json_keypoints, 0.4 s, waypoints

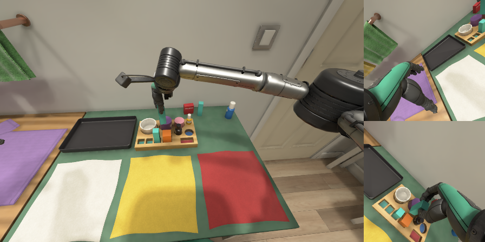R 545 35 967, 2 2 -100, 98 22 2, 20, tips 15 30 124, 24 64 125, 7 65 125, -10 43 56, -22 41 51. L 330 431 1010, -1 1 -100, -100 0 1, 96, tips 15 12 123, 21 -106 124, 4 -106 125, -13 -107 122, -28 -104 102. Base. Head -5 36. Camera 150 -8 1280, 71 -7 -70, -9 -100 1
{"right": {"points": [542.2, 33.4, 1086.9, 525.2, 31.1, 966.4, 564.2, 39.7, 967.4], "thumb": [15.2, 29.6, 124.3], "index": [24.2, 64.5, 125.5], "middle": [6.8, 64.6, 125.2], "ring": [-10.0, 43.2, 55.5], "little": [-21.9, 41.5, 50.8]}, "left": {"points": [330.8, 430.2, 1129.7, 272.0, 431.4, 1010.1, 388.0, 431.4, 1009.3], "thumb": [15.1, 12.0, 123.1], "index": [21.1, -105.7, 124.2], "middle": [4.0, -106.2, 125.3], "ring": [-12.5, -106.9, 121.5], "little": [-28.1, -104.4, 102.2]}, "base": [0.0, 0.0, 0.000], "head": [-0.087, 0.630]}

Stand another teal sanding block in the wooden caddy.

{"right": {"points": [515.8, 86.0, 1076.8, 506.2, 87.3, 956.5, 532.1, 88.3, 957.3], "thumb": [17.0, 46.8, 119.0], "index": [22.9, 56.1, 123.2], "middle": [6.2, 56.0, 122.1], "ring": [-10.2, 43.5, 55.3], "little": [-21.3, 41.1, 51.7]}, "left": {"points": [331.0, 431.3, 1129.9, 272.9, 431.2, 1010.0, 388.9, 431.3, 1009.9]}, "base": [0.3, 0.0, 0.000], "head": [-0.085, 0.614]}
